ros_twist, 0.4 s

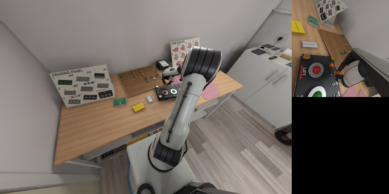R 564 -329 87, 10 -7 -99, 79 61 4, 3, tips 21 50 177, 22 84 178, 10 64 92, -15 60 82, -31 58 74. Base. Camera 11 125 732, 58 -25 -78, -40 -92 0

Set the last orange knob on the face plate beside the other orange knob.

twist: {linear: {x: 0.001, y: 0.004, z: 0.000}, angular: {x: 0.00, y: 0.00, z: 0.00}}
gripper: {position: 0.000}
thumb: {thumb_x: 0.000, thumb_y: 0.000, thumb_z: 0.000}
index: {index_x: 0.000, index_y: 0.000, index_z: 0.000}
middle: {middle_x: 0.000, middle_y: 0.000, middle_z: 0.000}
ring: {ring_x: 0.000, ring_y: 0.000, ring_z: 0.000}
little: {little_x: 0.000, little_y: 0.000, little_z: 0.000}
cmd_vel: {linear: {x: 0.000, y: 0.000}, angular: {z: 0.000}}
